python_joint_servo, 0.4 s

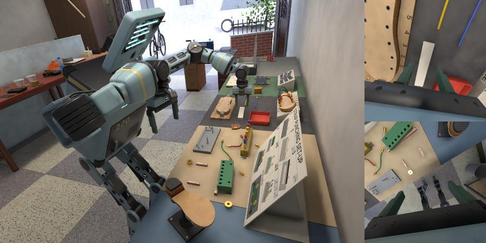R joints 143 29 -87 117 -65 93 -79, 382 -80 1045, 1 0 -100, -20 -98 0, 110. L joints -26 117 26 75 115 -64 -82, 502 581 837, 0 0 -100, 98 18 0, 54. Torso joints 368. Base. Camera 834 -679 1443, -47 75 -47, 87 47 -12
right.servo_j([2.503, 0.501, -1.516, 2.040, -1.141, 1.626, -1.383])
right.gripper.move(0.110)
left.servo_j([-0.454, 2.045, 0.455, 1.307, 2.011, -1.114, -1.432])
left.gripper.move(0.054)
torso.move(0.368)
base.move(0.000, 0.000, 0.000)

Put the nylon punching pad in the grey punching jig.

left.servo_j([-0.472, 2.054, 0.454, 1.335, 2.004, -1.084, -1.397])
